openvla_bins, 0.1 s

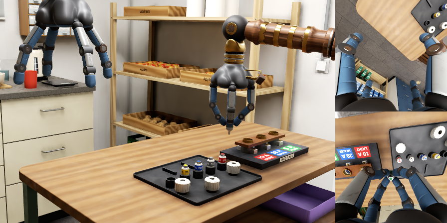R 195 28 1248, -3 98 21, -99 -6 13, 17, tips 0 -19 178, 18 0 179, 0 17 179, -18 0 179. L -234 -86 921, -3 98 21, 76 -11 64, 195, tips 0 110 179, 110 0 179, 0 -110 179, -110 0 179. Base. Camera 1283, 3 -98 -21

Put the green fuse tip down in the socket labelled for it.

142 125 142 128 128 128 2 128 128 128 128 128 128 128 128 128 128 128 128 128 128 128 128 128 128 255 128 128 128 128 128 128 128 128 128 128 128 128 128 128 128
